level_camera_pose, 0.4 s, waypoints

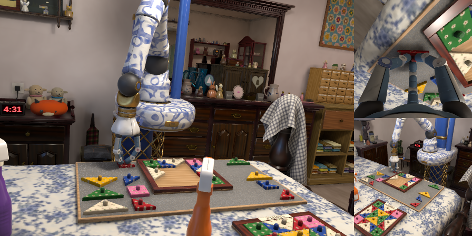R -145 351 960, -1 100 0, 60 0 -80, 10, tips 0 -13 146, 11 6 146, -10 6 146. Base. Camera 388, 2 20 98, 99 -10 0
R464588490499600500560500420010t500500500i500500500m500500500 B500500500

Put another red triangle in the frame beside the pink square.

R465583490499600500562500421001t500505497i495497497m506496496
